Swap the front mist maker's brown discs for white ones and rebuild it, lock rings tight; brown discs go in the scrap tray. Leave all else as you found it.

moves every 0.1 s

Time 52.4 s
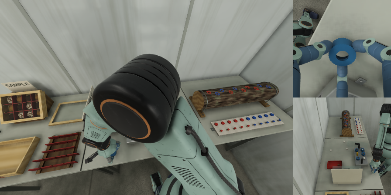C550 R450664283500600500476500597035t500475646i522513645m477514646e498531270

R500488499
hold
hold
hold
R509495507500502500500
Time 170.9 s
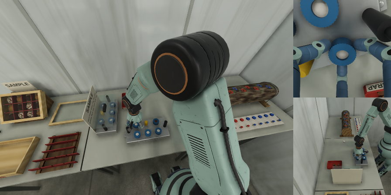C550 R483660324500600500425500566040t500473647i525514647m476514647e519527286

R500500500500554500500t500509496i489493495m511494495
R500500500500556499500t500510496i488493495m511493495
R500500500500558499500t500512495i485492493m514491493
R500499500500555500500t500510497i487493495m512492495
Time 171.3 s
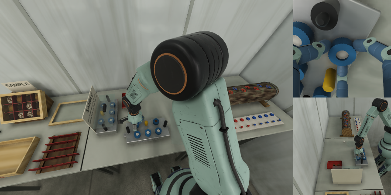C550 R483660324500600500510500600036t500474646i523513646m478513646e518528286

R500499500500547500500t500503499i496498499m504498499
R500499501500536500500t500499500i501501500m499501500
R499499500500520500500t500497500i503502500m497502500
R500500500500507500500t500497500i503502500m497502500
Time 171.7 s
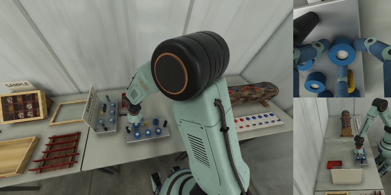C550 R483660324500600500551500586041t500471646i525514646m476515646e519527286

R500500500
Rm498501500
R500500500500496500500t500499500
R500500500500477500500t500499500i501501500m498500500
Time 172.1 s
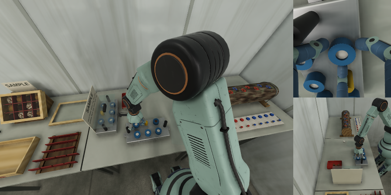C550 R483660324500600500549500587045t500470646i527515646m474516646e519527286

R500500500500456500500
R500500500500447500500t500499500m499500500
R500500500500445501500
R500500500500446501500
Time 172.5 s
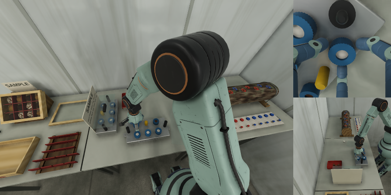C550 R483660324500600500478500598047t500468646i528516646m473516646e519527286

R500500500500447500500t500505500i496498500m504498500
R500500500500454500500
R500500500500466500500
R500500500500489500500t500504500i496498500m504498500
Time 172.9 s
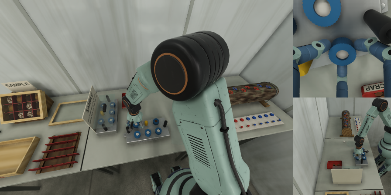C550 R483660324500600500422500563040t500472647i525514646m476514646e519527286

R500500500500511500500t500499500m499500500
R500500500500531500500t500512496i486491494m515492494
R500500500500542500500t500524489i471484483m528483483
R500500501500543500500t500529485i465483477m534480477
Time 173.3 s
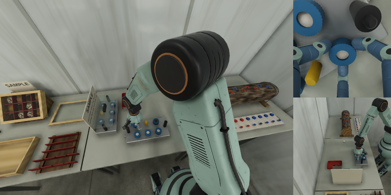C550 R483660324500600500458500591036t500475646i525510646m479515646e519527286

R500500501500537500500t500529484i463484476m533478476
R499500501500522500500t500527485i463488477m529477478
Rt500526486i463491479m525475480
R499499501t500525487i463492480m524474481
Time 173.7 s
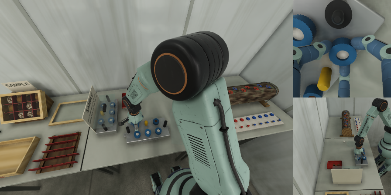C550 R483660324500600500484500599035t500475646i525509645m481516645e518528286

hold
R499499501501503500500i463491479m526474480
R499499501500515500500
R500499501500527500500i462492479m525473480
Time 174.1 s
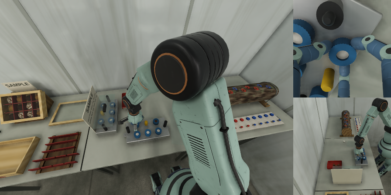C550 R483660324500600500498500600035t500475646i525508645m481517645e518527286

R500499501500530500500
R500499501500528500500i462496480m523470480
R500499501500518500500i462500481m520466480
Rt501524488i463505482m517464480
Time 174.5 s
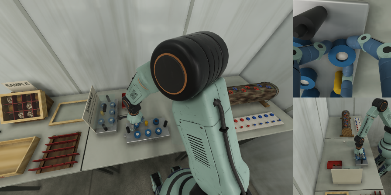C550 R483660324500600500529500596034t500475646i524502645m484521645e519528286

R502499501500503500500t501523489i465508484m515462481
Rt501522489i466510485m514462482
Rt501521490i467511487m513463483
Rt501516493i474507491m511471488
R502499500t500506498i492500498m506491497
Rt500499500i501499500m500501500
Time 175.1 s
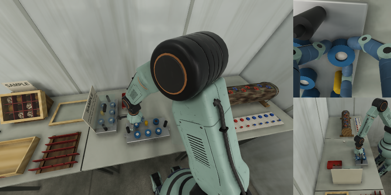C550 R483660324500600500529500596035t500474646i524504645m483521645e519528286

Rt500497500i503501500m498502500
Rt500496500i503503500m495502500
hold
Rt500499500
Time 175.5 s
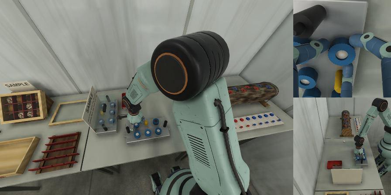C550 R483660324500600500530500595043t500470646i528505645m480523645e519527286

hold
R500499500
R500491500
R502481500500501500500
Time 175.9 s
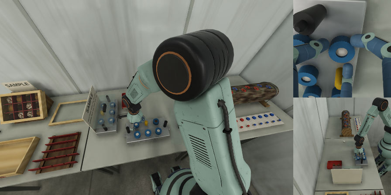C550 R483657324500600500531500595044t500470646i528506645m479524645e519527285

R511475502500503500500i501502500m499499500
R522475504500507500500t500499500i500506501m496496501
R537481507500511500500i500508501m495494501
R548489508500513500500m495494501
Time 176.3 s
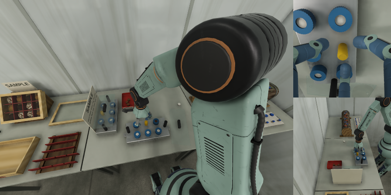C550 R495648326499600500542500591046t500469646i528512646m475519646e528520280

R551494509500513499500i500505501
R549496509500513499500t500499500
R538498507500509499500m499499500
R526499505500505499500
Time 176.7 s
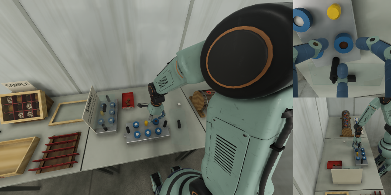C550 R513646329499600500556500583047t500468646i528515647m473516646e536518278

R513499503500502499500
hold
hold
hold
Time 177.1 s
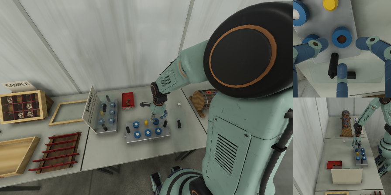C550 R517646330500600500557500582047t500468646i528515647m473516646e538517277

R500511500
R500521500
R501525499
R501523499
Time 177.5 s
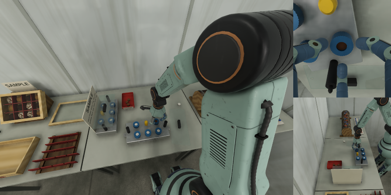C550 R517655330500600500557500582047t500468646i528515647m473516646e536520282

R501519499
R500514500
R500508500
R500503500t500504500i495498500m504498500
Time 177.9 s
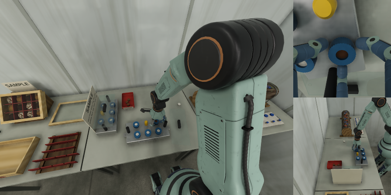C550 R517660330500600500557500582047t500468646i528515647m473516646e534523287

hold
Rt500504500m504498500
Rt500504500i496498499m504497500
Rt500505499i492495497m506496498
Rt500517493i478487488m521488489
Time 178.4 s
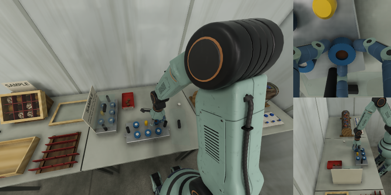C550 R517660330500600500557500582038t500472647i523514647m477514647e534523287

R500500500500497500500t500527486i466480477m532481478
R500500500500476500500t500527486m532481478
R500499500500453501500m531482479
R500499500500442501500i471478479m533486479
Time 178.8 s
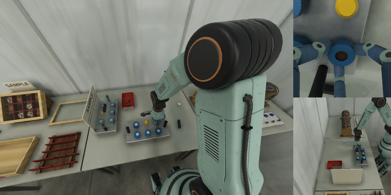C550 R517660330500600500515500599035t500474646i517517645m475508645e534523287

R501499500500441500500t500519491i479481486m526489486
R501499500501450500500t500507498i493493497m511497497
R501499500500464501500t500499500i500501500m499500500
R501499500500491500500t500497500i502502500m497501500
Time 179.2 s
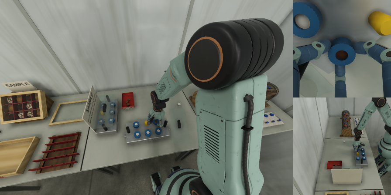C550 R517660330500600500454500589038t500472646i521517646m475510646e534523287

R500500500500514500500t500497500m497501500
R500500500500524500500i501501499
R501500500501524500500
R501498500505515501500t500501500
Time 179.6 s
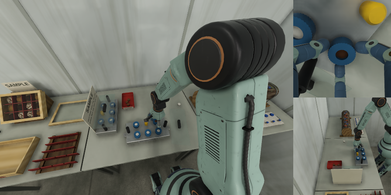C550 R517660330500600502484498599042t500470646i522518646m473511646e534523287

R500496500510506501500
R500495500511501501500t500501500i501501500
R501494503510500501500
R508495509506500501500t500501499
